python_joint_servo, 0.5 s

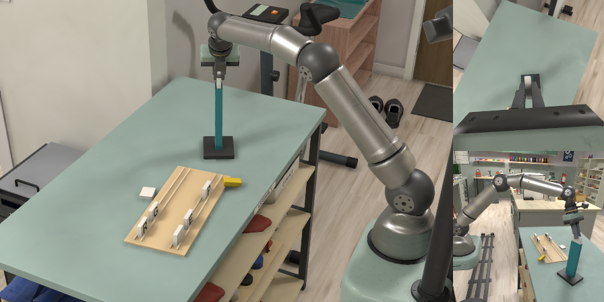R joints 1 39 -27 64 0 59 42, 682 -261 266, 22 -39 -89, -88 -48 -1, 11. Torso joints 522. Base. Camera -132 1418 1192, 36 -76 -54, -90 -43 1
arm.servo_j([0.023, 0.675, -0.478, 1.124, -0.008, 1.031, 0.726])
arm.gripper.move(0.011)
torso.move(0.522)
base.move(0.000, 0.000, 0.000)

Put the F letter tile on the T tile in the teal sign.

arm.servo_j([0.020, 0.680, -0.478, 1.149, -0.008, 1.003, 0.731])
arm.gripper.move(0.008)
